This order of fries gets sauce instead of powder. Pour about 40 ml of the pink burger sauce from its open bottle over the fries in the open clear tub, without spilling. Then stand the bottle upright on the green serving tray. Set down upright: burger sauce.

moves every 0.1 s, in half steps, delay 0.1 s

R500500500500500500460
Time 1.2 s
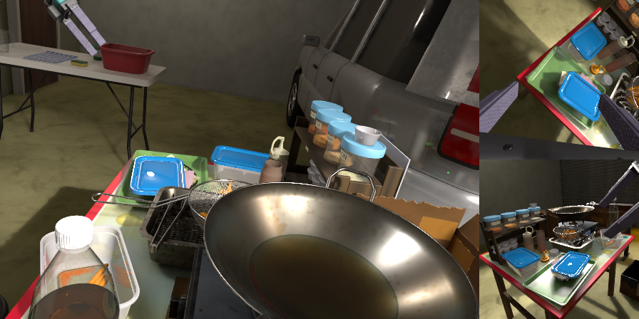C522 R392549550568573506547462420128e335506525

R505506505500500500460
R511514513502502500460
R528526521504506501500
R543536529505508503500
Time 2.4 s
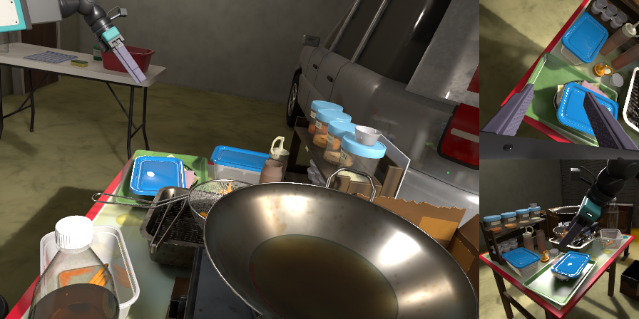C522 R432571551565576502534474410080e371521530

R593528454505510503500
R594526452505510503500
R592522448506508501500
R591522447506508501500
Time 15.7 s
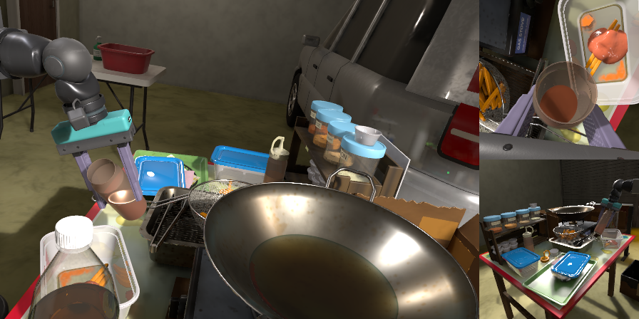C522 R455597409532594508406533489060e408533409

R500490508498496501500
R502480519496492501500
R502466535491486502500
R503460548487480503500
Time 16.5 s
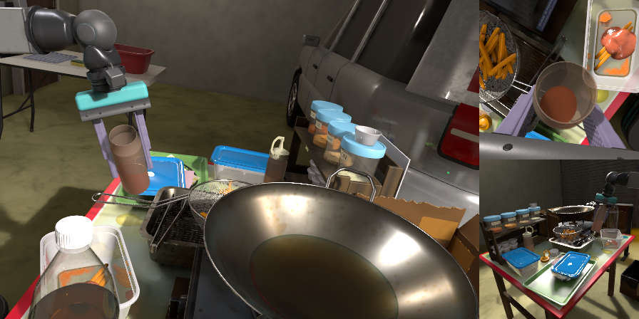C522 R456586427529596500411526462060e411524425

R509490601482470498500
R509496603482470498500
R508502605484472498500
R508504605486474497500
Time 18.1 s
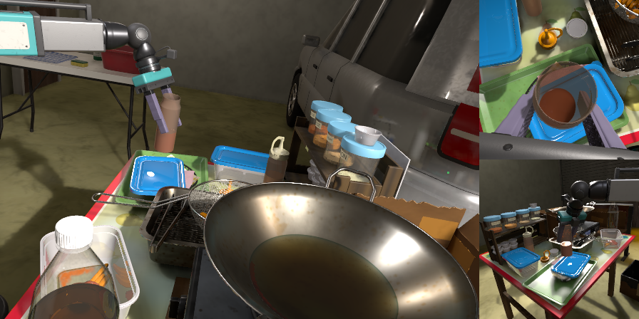C522 R461593517545589489462508408060e409532508

R510518607495476495500
R510518605495474495500
R514518604495470495500
R518520599497466495500
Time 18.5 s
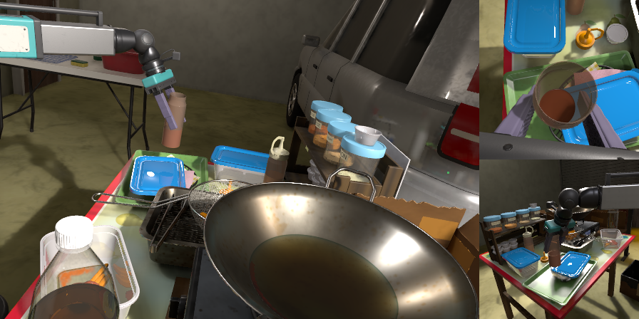C522 R464598543551586495483504402060e409538530

R524522580497464495500
R526522562497462493500
R530528540499462494500
R532536522501464496500
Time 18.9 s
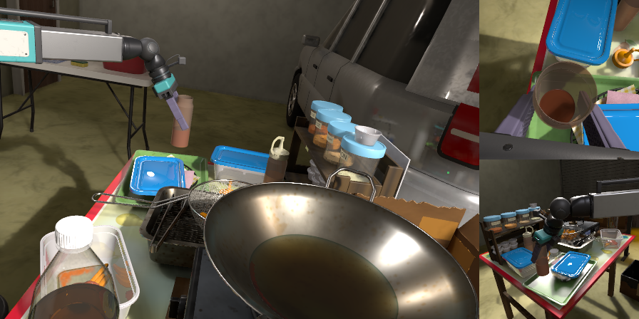C522 R469603557554584507510502401060e413544535

R532552505500468498500
R528568496499472498500
R518566494498482500500
R507554496500492500500
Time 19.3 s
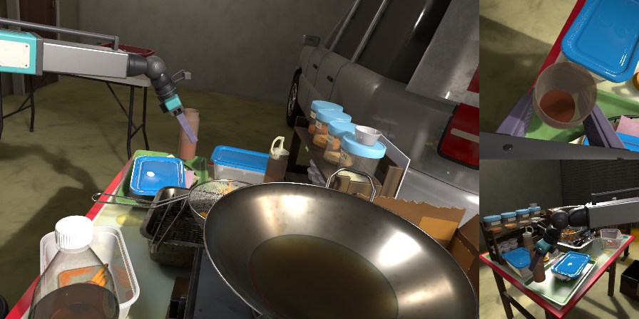C522 R475615557553583517529501404060e418553531

R503536497500496500500
R500522498
R500510500
hold
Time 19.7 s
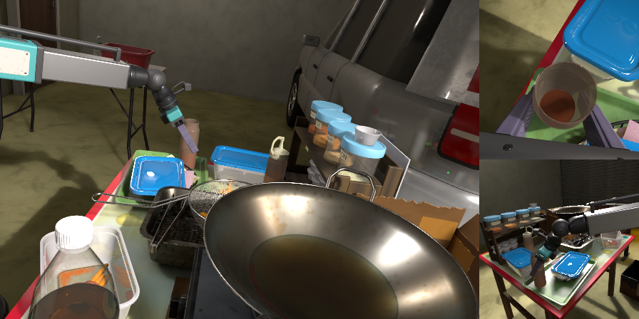C522 R476622557552583518532501405060e419561529

hold
R500502500500500500524
hold
hold
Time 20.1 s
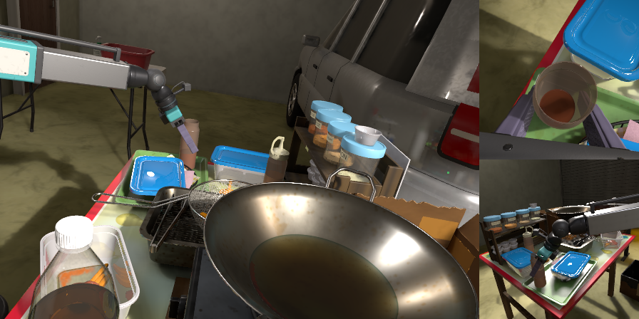C522 R475622557553583518532500405060e419561529

hold
hold
hold
R499494498
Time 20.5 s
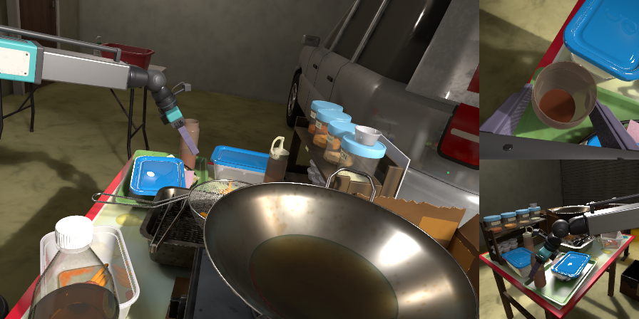C522 R475622557553583518532501405084e419561529

R495486497
R489472495
R482456496
R479438493
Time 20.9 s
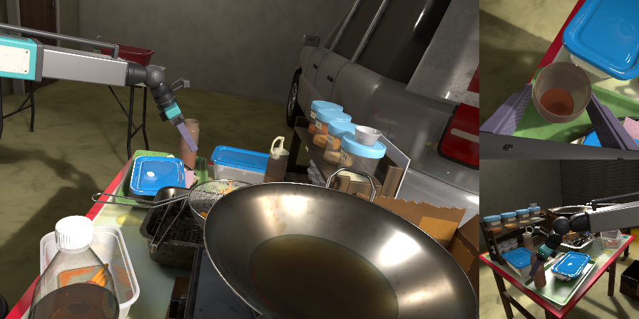C522 R474618556553583518532501405084e418558528

R473424492
R472414489
R472412489
R475418492
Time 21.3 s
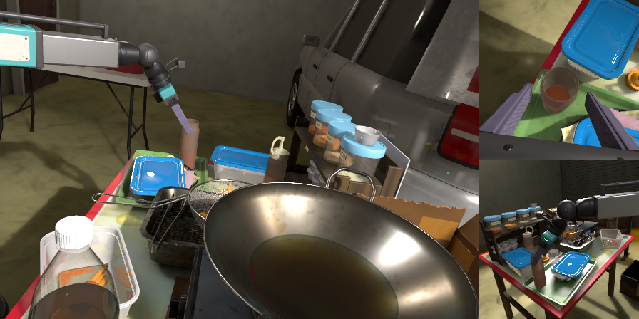C522 R468601554553583518532501405084e412545526

R481430493
R486446497
R490464498
R494480499
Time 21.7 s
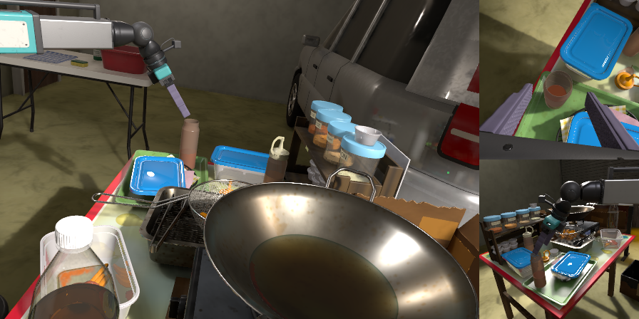C522 R464588553553583518532501405084e408532525

hold
hold
hold
R500500500
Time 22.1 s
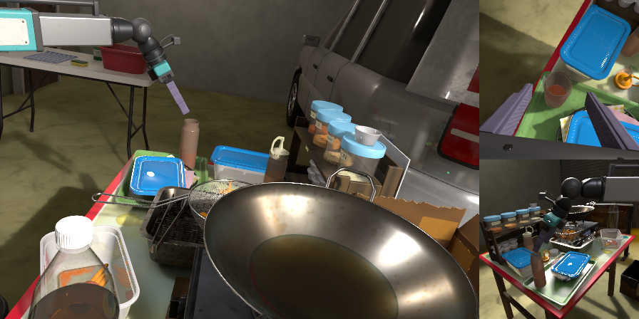C522 R464586553553583518532501405084e408530524

hold
hold
hold
hold
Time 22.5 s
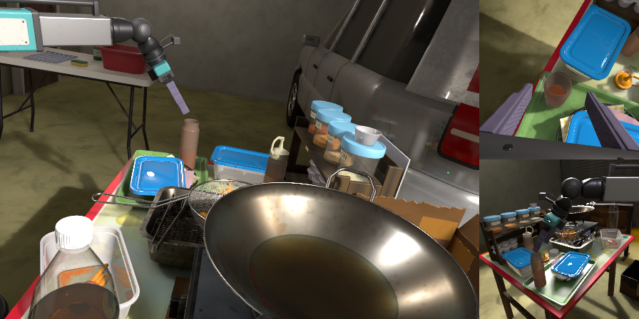C522 R464586553553583518532501405084e407530524

hold
hold
hold
hold
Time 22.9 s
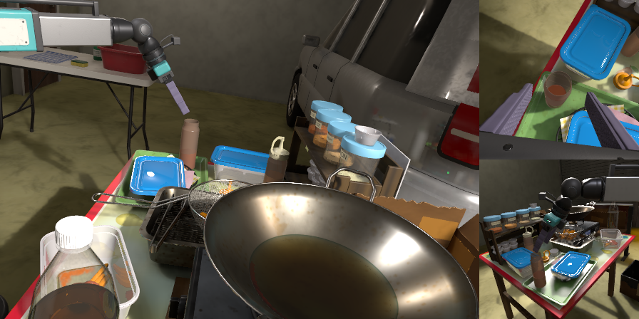C522 R464586553553583518532501405084e407530524

hold
hold
hold
hold
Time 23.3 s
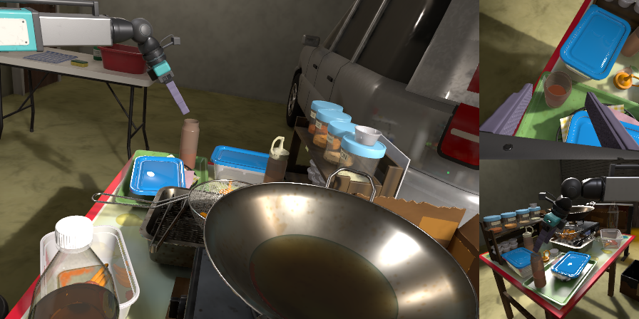C522 R464586553553583518532501405084e407530524

done
